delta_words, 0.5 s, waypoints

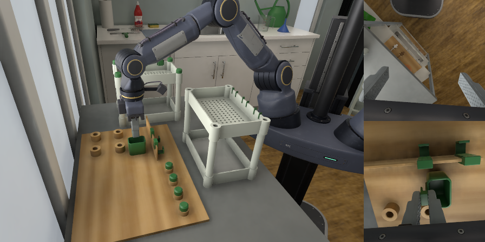R -131 435 640, 0 100 0, 29 0 -96, 11. L 465 214 457, 0 100 0, 88 0 -48, 110. Base. Camera 506, 2 52 85, 100 -4 0

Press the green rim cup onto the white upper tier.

R up 20 tipaway 0 close 11 L near 1 tipaway 0 B500500500
